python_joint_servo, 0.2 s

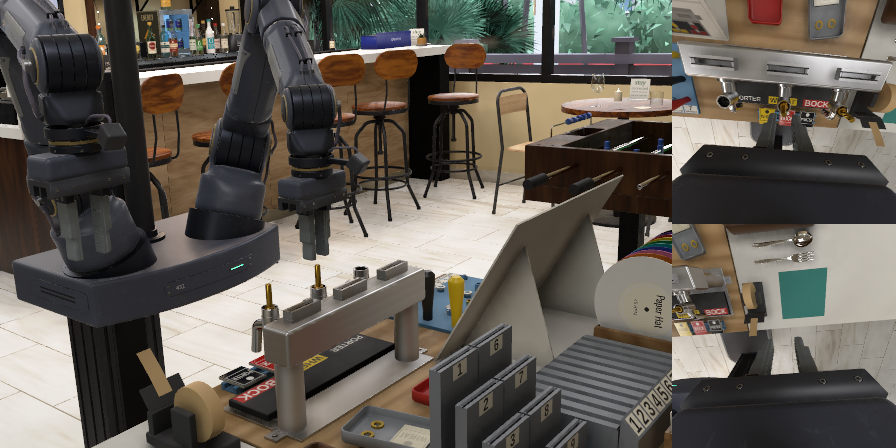R joints 1 15 -22 86 -14 73 -19, 430 -412 311, 0 0 -100, 0 -100 0, 30. L joints -40 48 -11 81 -9 62 37, 475 -42 219, 0 0 -100, 0 -100 0, 21. Torso joints 573. Base. Camera 1292 -952 579, -63 74 -25, 77 64 -4
right.servo_j([0.017, 0.255, -0.381, 1.500, -0.244, 1.278, -0.326])
right.gripper.move(0.030)
left.servo_j([-0.701, 0.837, -0.199, 1.417, -0.165, 1.086, 0.642])
left.gripper.move(0.021)
torso.move(0.573)
base.move(0.000, 0.000, 0.000)

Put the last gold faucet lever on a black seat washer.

left.servo_j([-0.698, 0.775, -0.201, 1.385, -0.168, 1.178, 0.618])
